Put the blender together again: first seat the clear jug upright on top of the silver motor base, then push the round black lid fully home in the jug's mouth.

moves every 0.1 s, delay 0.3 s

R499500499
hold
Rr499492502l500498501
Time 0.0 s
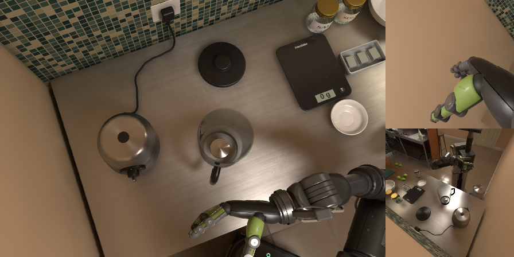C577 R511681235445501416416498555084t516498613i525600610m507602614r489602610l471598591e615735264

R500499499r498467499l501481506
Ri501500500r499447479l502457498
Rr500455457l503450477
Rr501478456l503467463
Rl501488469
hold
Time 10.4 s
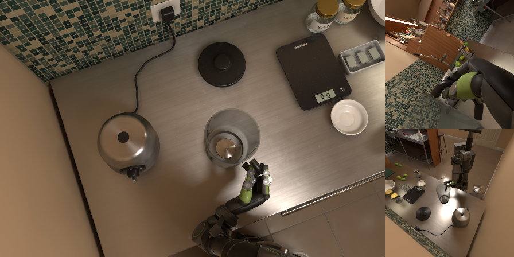C577 R541745277508474596599512495010t514541614i525569614m507565615r488546563l474543558e538688221

Rr500500498l501500498
Rr500500498
Ri498484495r500500498l500500498
Rm505485493r500500498l500500498
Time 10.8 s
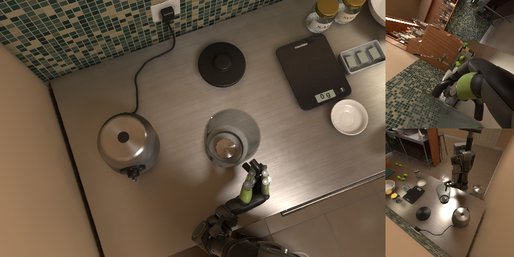C577 R541744277508474596599512495004t512544613i525566613m502561613r488547561l475544556e538688221

hold
hold
Rr500500498l500500499
hold
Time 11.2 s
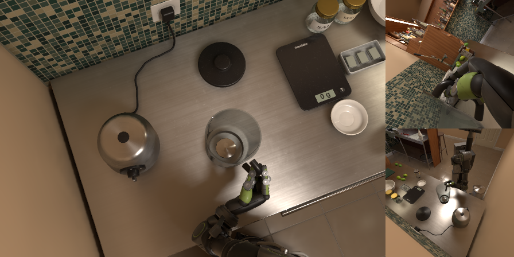C577 R541745277507475596599511495003t512544613i525565613m509562614r488547559l475544553e538688221

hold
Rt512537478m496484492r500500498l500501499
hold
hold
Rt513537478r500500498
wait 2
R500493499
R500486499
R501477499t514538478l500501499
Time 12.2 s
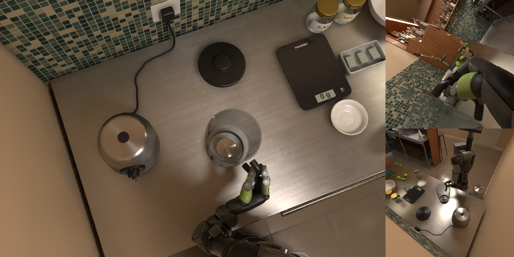C577 R541745277508475597599511495003t513544613i525565613m509562614r487549557l475545552e538688221

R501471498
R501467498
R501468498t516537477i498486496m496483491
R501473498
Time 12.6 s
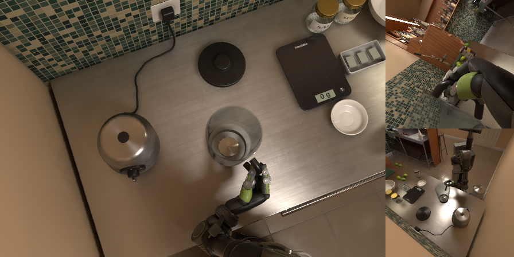C577 R541738278507476597599511495002t511544612i525564613m509561614r487549557l474545551e543683219

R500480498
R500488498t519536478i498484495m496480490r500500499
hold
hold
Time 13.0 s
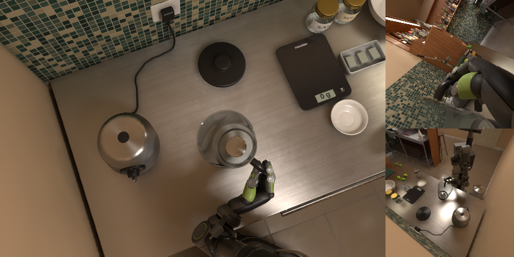C577 R541729278507476597599511495002t510546612i526565613m510563614r487548556l474545551e549677217

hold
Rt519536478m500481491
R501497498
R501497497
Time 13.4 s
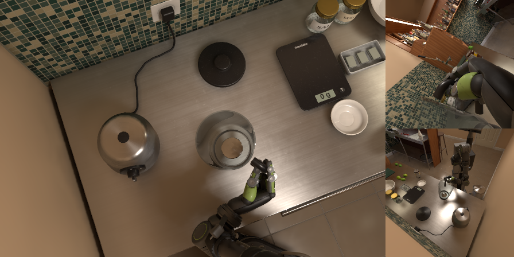C577 R541727278507476597599511495002t512546612i526565613m505563614r488548554l474545550e549677216

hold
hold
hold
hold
